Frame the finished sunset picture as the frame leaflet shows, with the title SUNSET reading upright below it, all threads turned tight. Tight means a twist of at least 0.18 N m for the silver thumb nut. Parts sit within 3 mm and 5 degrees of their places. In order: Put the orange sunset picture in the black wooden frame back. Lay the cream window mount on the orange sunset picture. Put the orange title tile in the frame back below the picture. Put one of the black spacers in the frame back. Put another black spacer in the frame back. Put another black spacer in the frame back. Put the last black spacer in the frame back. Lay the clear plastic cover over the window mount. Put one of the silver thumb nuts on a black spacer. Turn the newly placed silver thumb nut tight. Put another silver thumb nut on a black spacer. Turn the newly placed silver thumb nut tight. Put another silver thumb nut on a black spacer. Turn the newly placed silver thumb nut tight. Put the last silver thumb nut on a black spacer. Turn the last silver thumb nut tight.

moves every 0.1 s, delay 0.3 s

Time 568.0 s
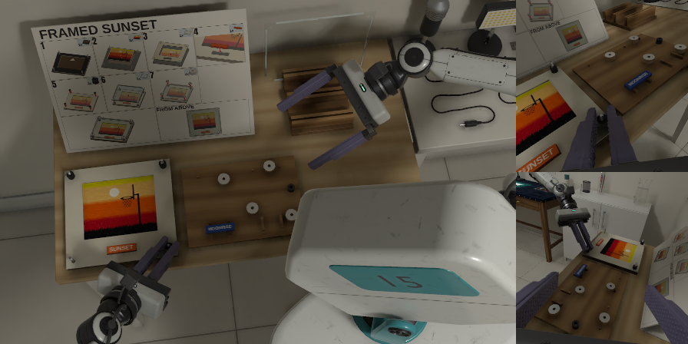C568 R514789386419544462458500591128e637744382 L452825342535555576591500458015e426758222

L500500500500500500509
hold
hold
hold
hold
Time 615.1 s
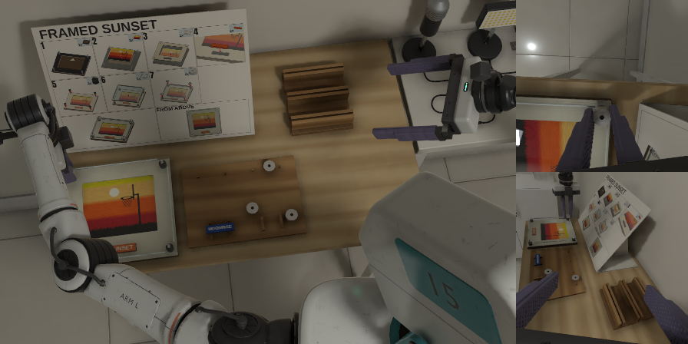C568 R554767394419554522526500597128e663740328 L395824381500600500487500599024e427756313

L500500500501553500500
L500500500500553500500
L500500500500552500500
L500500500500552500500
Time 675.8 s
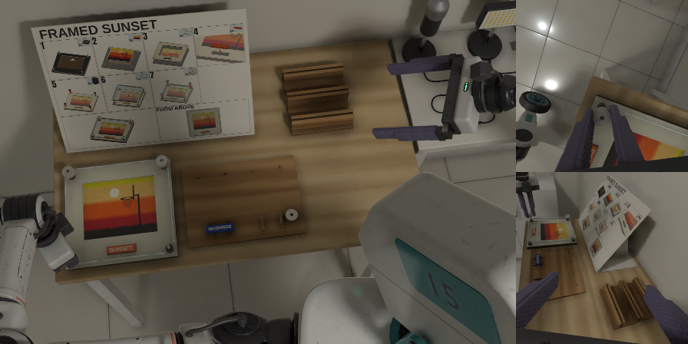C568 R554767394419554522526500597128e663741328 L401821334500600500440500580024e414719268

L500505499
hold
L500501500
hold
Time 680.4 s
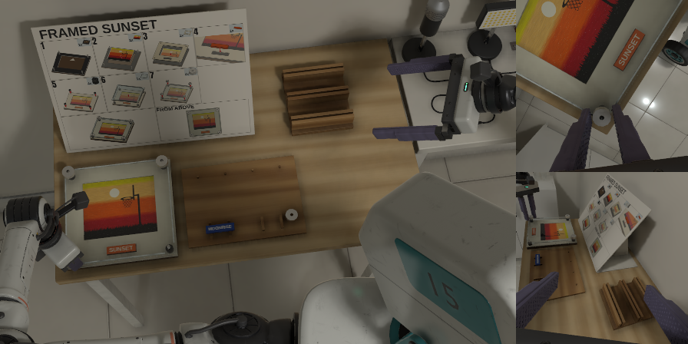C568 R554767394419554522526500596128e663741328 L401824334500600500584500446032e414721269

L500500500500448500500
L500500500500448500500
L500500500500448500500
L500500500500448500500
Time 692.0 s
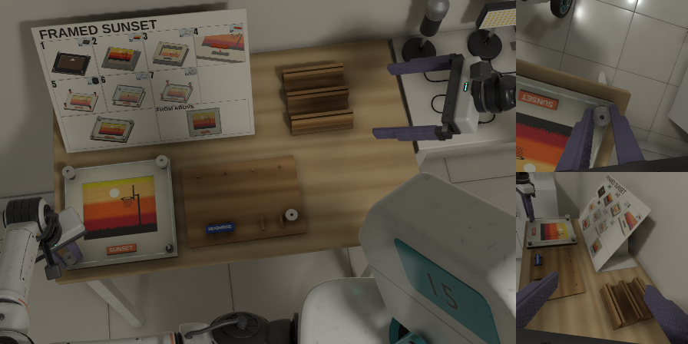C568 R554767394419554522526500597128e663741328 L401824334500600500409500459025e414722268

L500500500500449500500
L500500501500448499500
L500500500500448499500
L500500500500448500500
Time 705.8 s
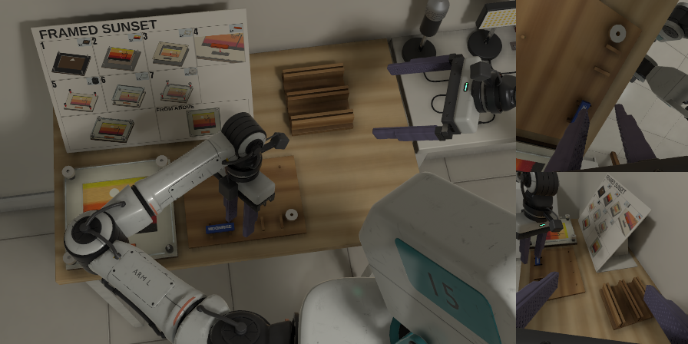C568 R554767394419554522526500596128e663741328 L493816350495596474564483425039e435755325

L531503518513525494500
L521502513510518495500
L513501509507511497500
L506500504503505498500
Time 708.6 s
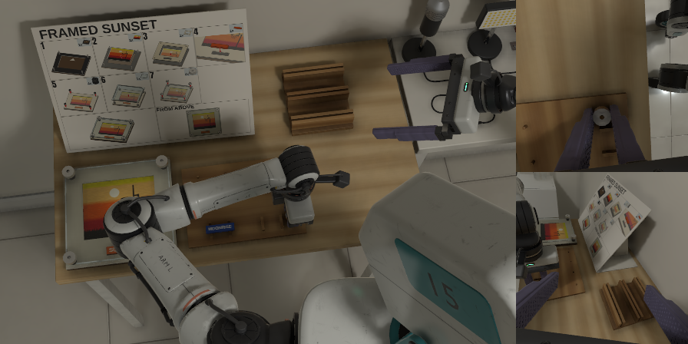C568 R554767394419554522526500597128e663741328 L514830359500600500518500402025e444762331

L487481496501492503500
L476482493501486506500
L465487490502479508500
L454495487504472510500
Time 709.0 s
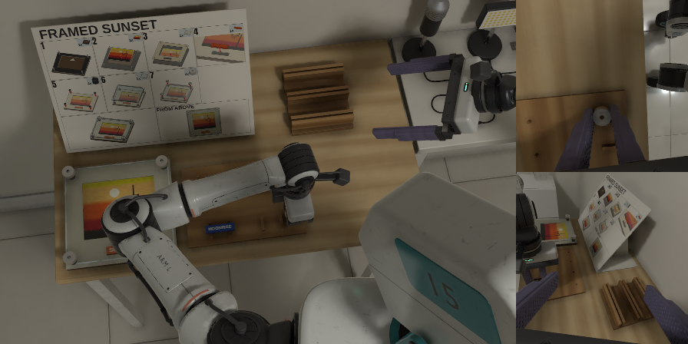C568 R554767394419554522526500597128e663741328 L512825358498600501521501402025e442760331

L447501485504467510500
L445503484505464508500
L446502484507461505500
L448499484508458502500
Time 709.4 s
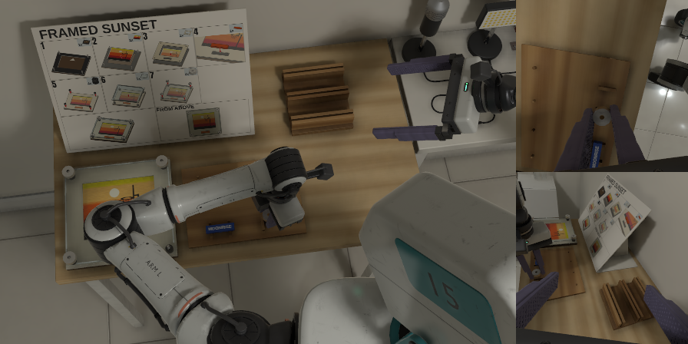C568 R554767394419554522526500597128e663741328 L495820354486599503553510416025e433757323

L450498484508456499500
L454496485507454496500
L459495486507452493500
L466495488505453491500
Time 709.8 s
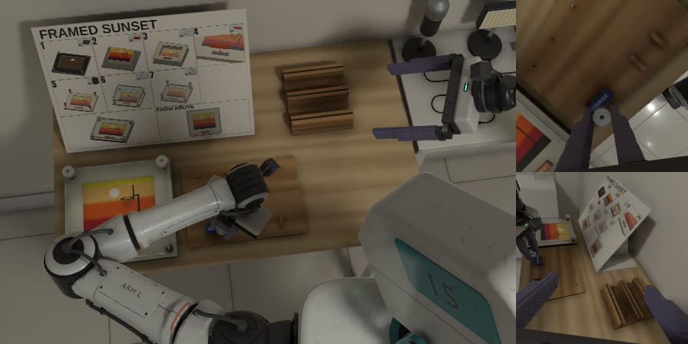C568 R554767394419554522526500597128e663741328 L472821347479598502591520463025e420749304

L472496491504457490500
L480499494503466491500
L488502496502476493500
L494504498501487496500
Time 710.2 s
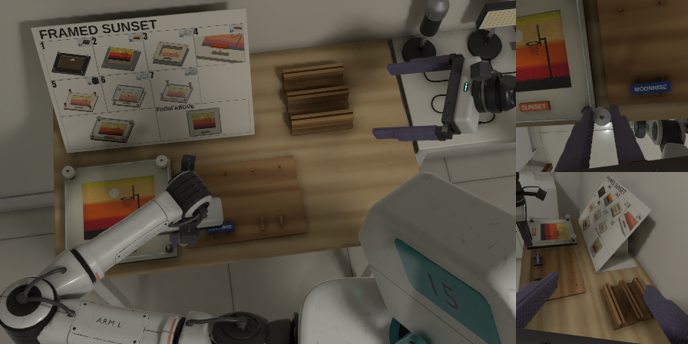C568 R554767394419554522526500597128e663741328 L455819341490600499594510532025e413734284

L498505499500495498500
hold
L500501500
hold
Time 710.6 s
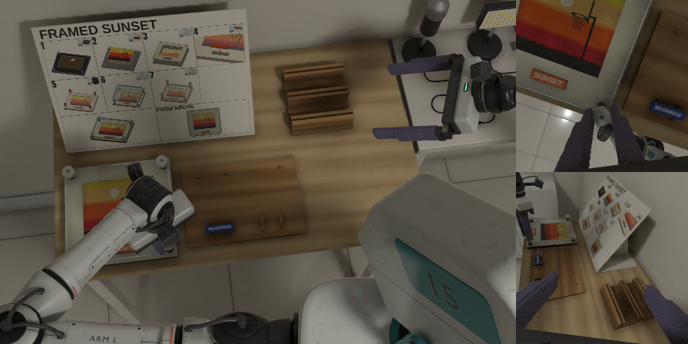C568 R554767394419554522526500597128e663741328 L450820340499600500580500560025e413729279

L500500500500500500500
hold
L500502500
L500505501
L500506501
L500506500
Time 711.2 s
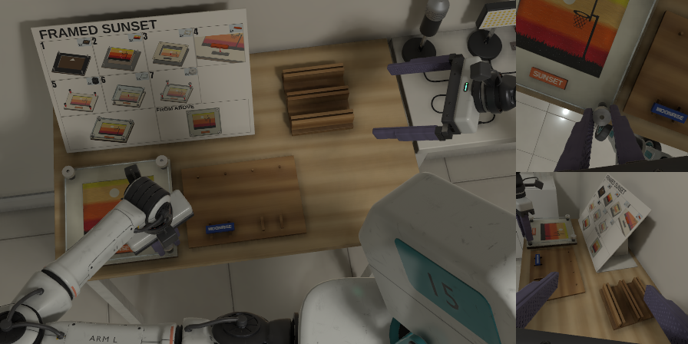C568 R554767394419554522526500597128e663741328 L450820340500600500580500560025e413729279

L500506500
L500505500
L500503500
hold
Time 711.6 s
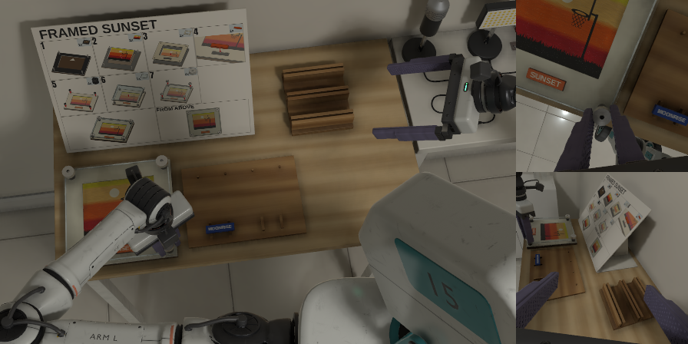C568 R554767394419554522526500597128e663741328 L451823340500600500580500560025e413730280

hold
L500501500500523500505
L500501500500545500500
L500501500500554500500
L500501500500555500500
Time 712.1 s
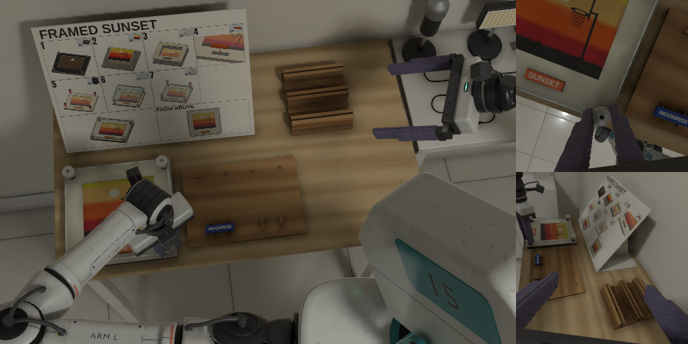C568 R554767394419554522526500597128e663741328 L450824340500600500582500557025e413731280

L500501500500555500500
L500501500500555500500
L500501500500556500500
L500501500500556500500
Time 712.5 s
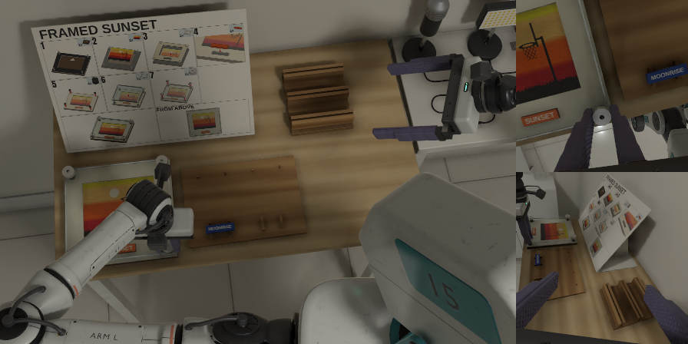C568 R554767394419554522526500597128e663741328 L450824340500600500598500481025e413730280

L500501500500555500500
L500501500500555500500
L500501500500555500500
L500501500500555500500
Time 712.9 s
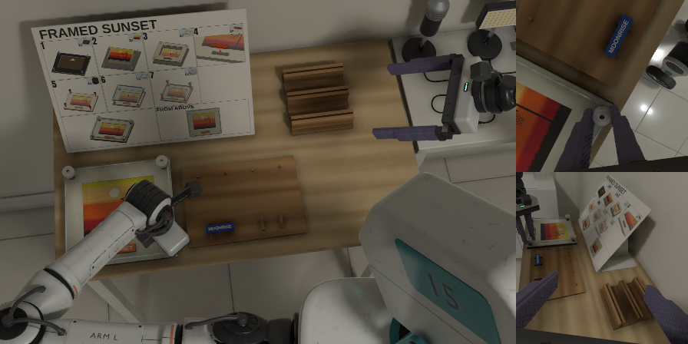C568 R554767394419554522526500597128e663741328 L450824340500600500553500415025e413730280

L500501500500555500500
L500501500500556501500
L500501500500556501500
L500501500500555500500
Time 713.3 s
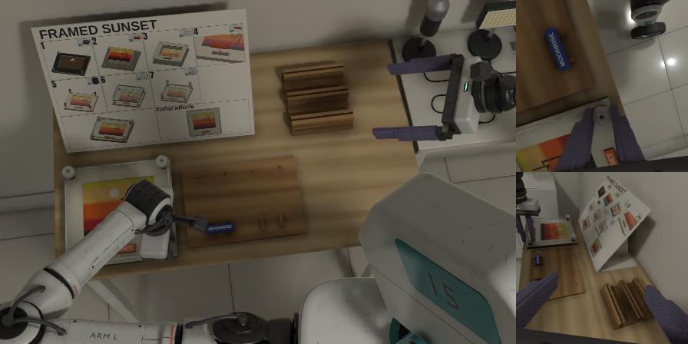C568 R554767394419554522526500597128e663741328 L450824340500600500475500403025e413730280

L500501500499555500500
L500500500500555500500
L500500500500555500500
L500500500500551500510e499503500
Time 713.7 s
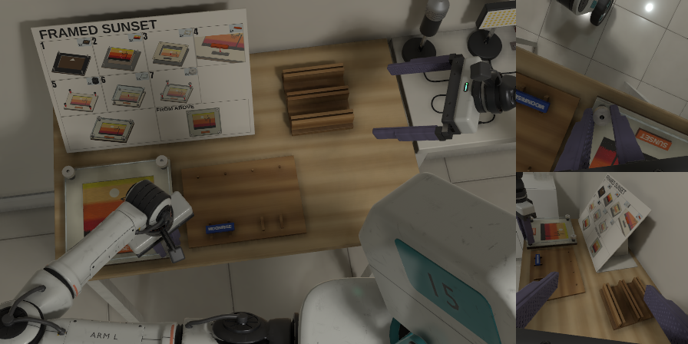C568 R554767394419554522526500597128e663741328 L450824340500600500412500453025e413730280

L500500500500531500507
L500500500500507500500
L500500499500480500500
L500500500500458500500
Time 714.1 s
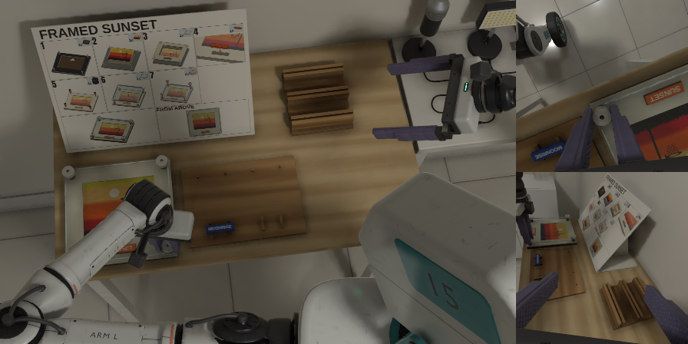C568 R554768394419554522526500597128e663741328 L450824340500600500404500526025e413730280

L500500500500449500500
L500501500500448500500
L500500500500448500500
L500500500500448500500
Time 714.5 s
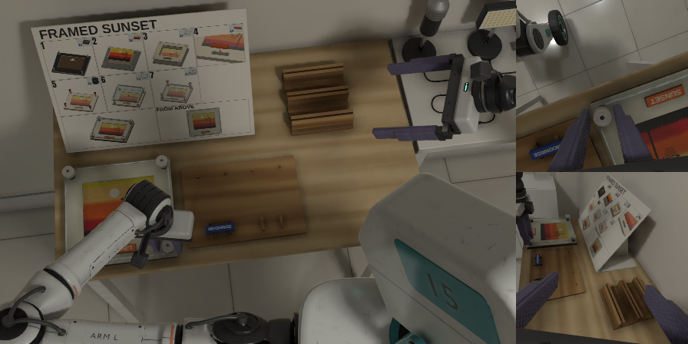C568 R554767394419554522526500596128e663741328 L451824340500600500401500489035e413730280

L500500500500448500500
L500500500500448500500
L500500500500448500500
L500500500500448500500
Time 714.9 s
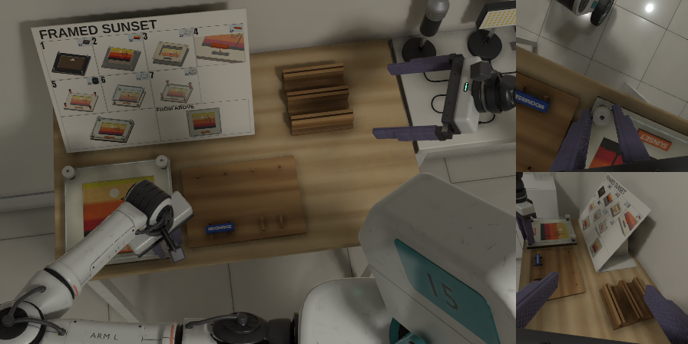C568 R554767394419554522526500597128e663741328 L450824340500600500438500422032e413730280

L500500500500447499500
L500500500500447499500
L500500500500448500500
L500500500500448501500
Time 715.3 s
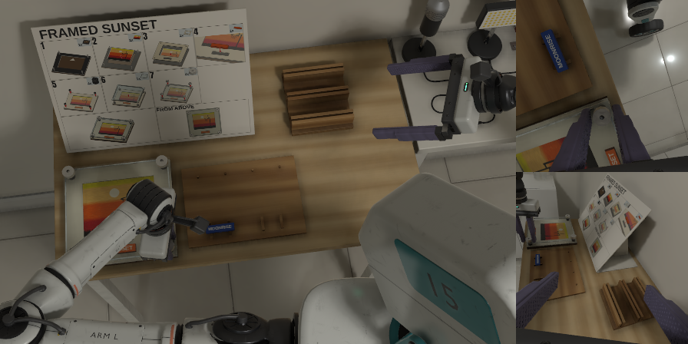C568 R554767394419554522526500597128e663741328 L450824340500600500511500401032e413730280

L500500500501448500500
L500500500501448500500
L500500500500448500500
L500500500500448500500
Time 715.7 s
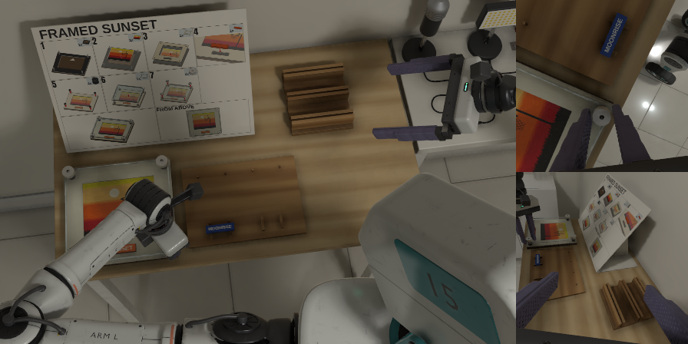C568 R554767394419554522526500597128e663741328 L450824340500600500578500438032e413730280

L500500500500448500500
L500500500500448500500
L500500500500448500500
L500500500500448500500
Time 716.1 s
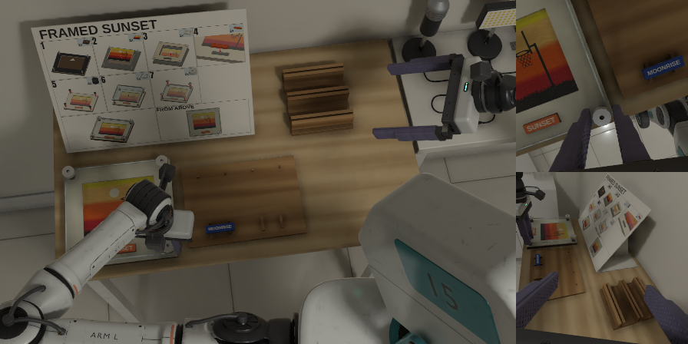C568 R554767394419554522526500597128e663741328 L450824340500600500599500511032e413730280

L500500500500448500500
L500500500500448500500
Re500500499 L500500500500448500500e500504499
L500500500500448500500
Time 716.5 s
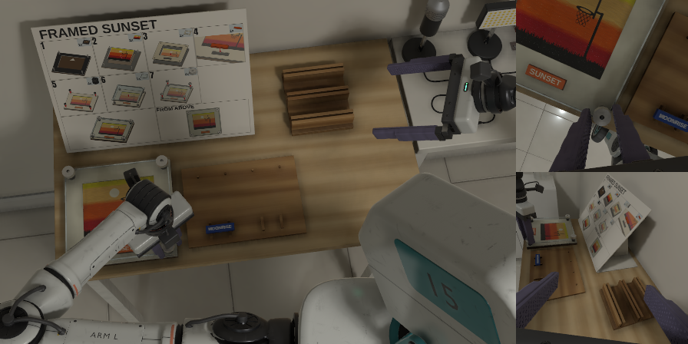C568 R554767394419554522526500597128e663741328 L450824340500600500562500578032e413730280

L500500501500448500500
L500500499500451500500
L500500500500469500500
L500500500500489500500
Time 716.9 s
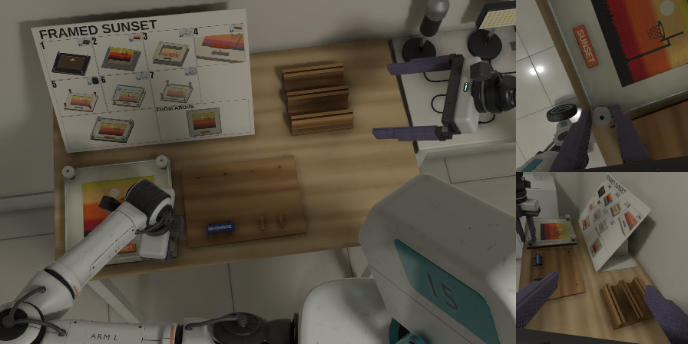C568 R554767394419554522526500596128e663741328 L450824340500600500489500599032e413731280

hold
hold
L500500500500501500488
L500500500500505500500
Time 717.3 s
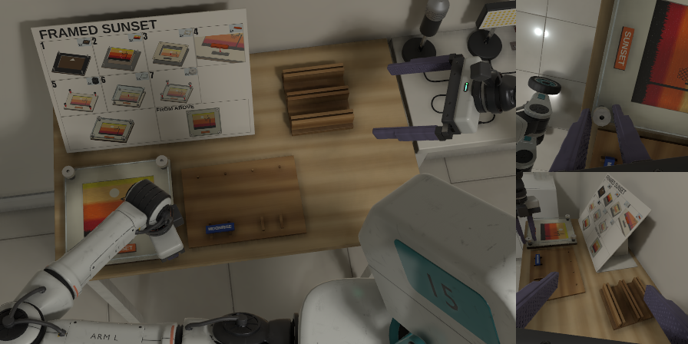C568 R554767394419554522526500596128e663741328 L450824340500600500453500588032e413731280

L500500500500523500500
L500500500500541500500
L500500500500550500500
L500500500500552500500
L500500500500552500500
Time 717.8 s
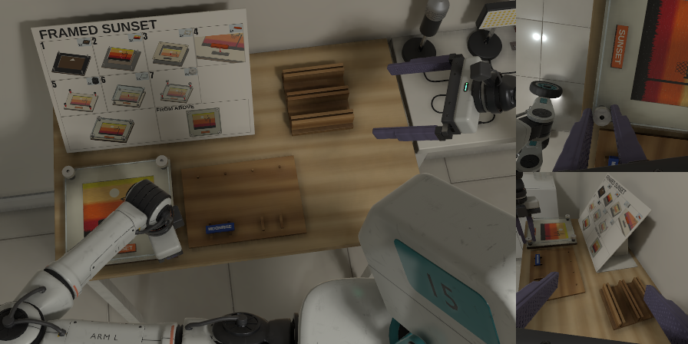C568 R554767394419554522526500597128e663741328 L450824340500600500475500597025e413731280

L500500500500552500500
L500500500500552500500
L500500500500553500500
L500500500500553500500
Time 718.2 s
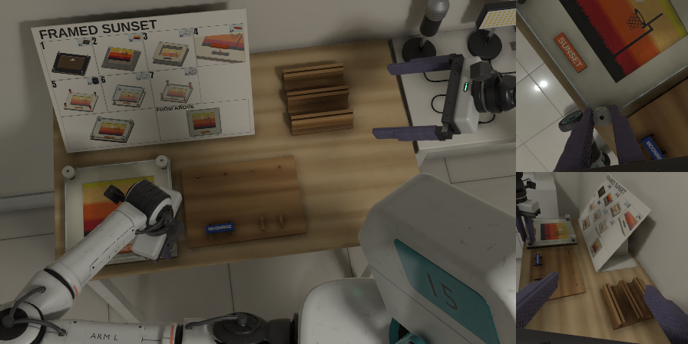C568 R554767394419554522526500597128e663741328 L450824340500600500550500586025e413730280

L500500500500552500500
L500500500500552500500
L500500500500552500500
L500500500500552500500
